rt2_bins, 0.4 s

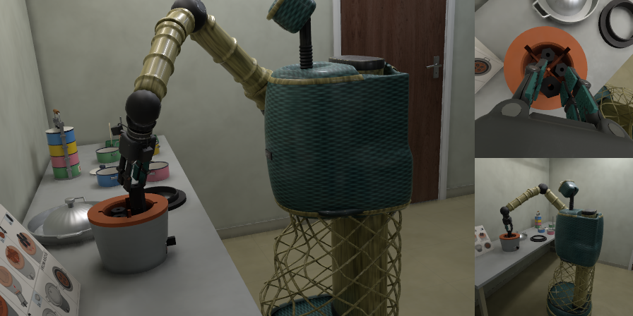R 666 216 245, 22 -39 -90, -87 -49 0, 35. Base. Camera 686 1503 639, -23 -93 -27, -96 26 -8

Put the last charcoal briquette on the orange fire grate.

0 128 129 99 128 128 128 197 128 128 128
